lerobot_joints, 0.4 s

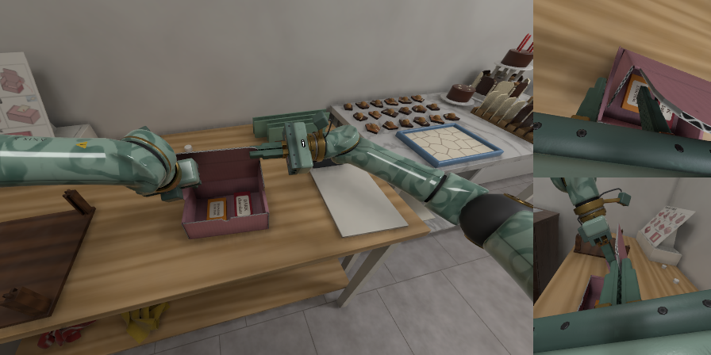R joints 68 37 -63 83 -44 59 49, 559 -40 1030, 1 100 0, 88 0 48, 2. L joints 111 35 -110 115 81 -84 122, 556 136 950, 57 1 -82, 12 -99 6, 42. Torso joints 278. Base. Head -8 44. Camera 175 -12 1319, 71 -10 -69, -14 -99 0
{"right_j1.pos": 68.4, "right_j2.pos": 37.0, "right_j3.pos": -63.0, "right_j4.pos": 82.5, "right_j5.pos": -44.0, "right_j6.pos": 59.4, "right_j7.pos": 49.4, "right_grip.pos": 2, "left_j1.pos": 111.5, "left_j2.pos": 35.0, "left_j3.pos": -110.5, "left_j4.pos": 115.3, "left_j5.pos": 80.6, "left_j6.pos": -83.8, "left_j7.pos": 121.8, "left_grip.pos": 38, "t1.pos": 277.5, "forward.pos": 0.0, "left.pos": 0.0, "turn_left.pos": 0.0, "pan.pos": -8.2, "tilt.pos": 43.6}

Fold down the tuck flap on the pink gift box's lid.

{"right_j1.pos": 67.7, "right_j2.pos": 37.1, "right_j3.pos": -62.7, "right_j4.pos": 82.7, "right_j5.pos": -44.2, "right_j6.pos": 59.4, "right_j7.pos": 48.0, "right_grip.pos": 0, "left_j1.pos": 112.3, "left_j2.pos": 35.4, "left_j3.pos": -110.3, "left_j4.pos": 116.0, "left_j5.pos": 81.9, "left_j6.pos": -84.2, "left_j7.pos": 121.1, "left_grip.pos": 60, "t1.pos": 277.4, "forward.pos": -0.1, "left.pos": 0.0, "turn_left.pos": 0.0, "pan.pos": -8.2, "tilt.pos": 43.6}
